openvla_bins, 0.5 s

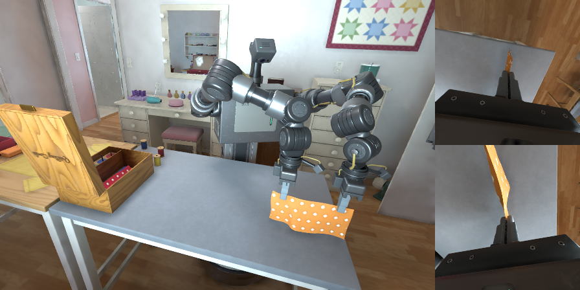R 223 169 726, -3 91 42, -32 39 -86, 2. L 389 197 678, -3 91 42, -32 39 -86, 2. Base. Camera 590, 3 -91 -42

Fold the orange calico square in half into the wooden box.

137 79 124 127 145 135 0 132 84 114 126 148 130 0 128 128 128
